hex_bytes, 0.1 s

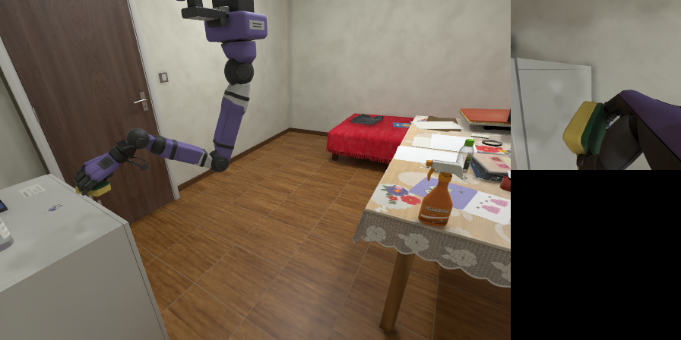R -603 391 756, -72 68 14, -26 -8 -96, 49, tips 16 13 123, 21 78 123, 4 76 123, -13 72 120, -28 72 107. Base. Camera 562, -3 43 90, 100 6 0

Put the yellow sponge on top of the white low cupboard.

800800800800800800A4A80080080080080080080080080080080080080080080083C8007D3
